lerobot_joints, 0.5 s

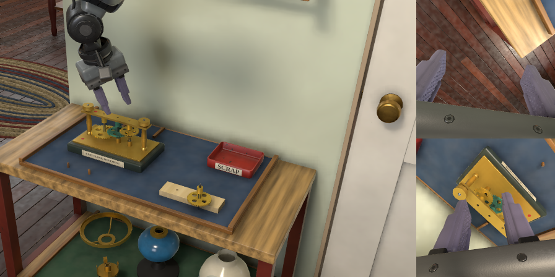R joints 17 83 -52 129 -56 -44 72, 315 -400 193, 28 -16 -95, -72 62 -32, 40. L joints 74 17 -94 99 -75 -14 -63, 393 -11 222, -2 -16 -99, -79 -60 11, 94. Torso joints 553. Base. Camera -637 -917 723, 83 26 -50, 33 -94 6
{"right_j1.pos": 17.2, "right_j2.pos": 82.8, "right_j3.pos": -52.2, "right_j4.pos": 129.1, "right_j5.pos": -56.2, "right_j6.pos": -43.8, "right_j7.pos": 72.4, "right_grip.pos": 43, "left_j1.pos": 73.5, "left_j2.pos": 16.6, "left_j3.pos": -93.8, "left_j4.pos": 99.3, "left_j5.pos": -75.0, "left_j6.pos": -14.4, "left_j7.pos": -62.8, "left_grip.pos": 100, "t1.pos": 552.8, "forward.pos": 0.0, "left.pos": 0.0, "turn_left.pos": 0.0}

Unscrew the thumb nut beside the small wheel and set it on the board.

{"right_j1.pos": 18.2, "right_j2.pos": 80.8, "right_j3.pos": -50.2, "right_j4.pos": 125.0, "right_j5.pos": -59.7, "right_j6.pos": -39.1, "right_j7.pos": 86.6, "right_grip.pos": 43, "left_j1.pos": 73.6, "left_j2.pos": 16.7, "left_j3.pos": -93.8, "left_j4.pos": 99.4, "left_j5.pos": -75.0, "left_j6.pos": -14.4, "left_j7.pos": -62.8, "left_grip.pos": 100, "t1.pos": 548.2, "forward.pos": -0.1, "left.pos": 0.0, "turn_left.pos": 0.0}
